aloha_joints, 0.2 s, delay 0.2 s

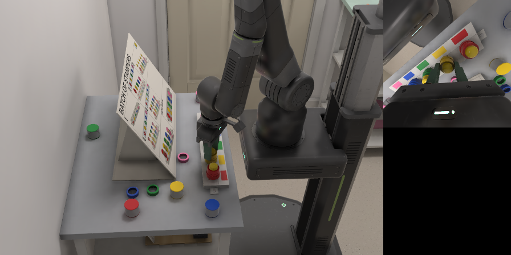R joints -34 32 135 -1 13 66, 277 66 55, 0 0 -100, 53 85 0, 35. Torso joints 469. Base. Camera 385 1047 1013, -4 -75 -66, -100 5 0
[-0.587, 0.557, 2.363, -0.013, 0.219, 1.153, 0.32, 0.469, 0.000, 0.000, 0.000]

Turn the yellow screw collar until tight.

[-0.588, 0.561, 2.362, -0.012, 0.217, 1.796, 0.26, 0.469, 0.000, 0.000, 0.000]
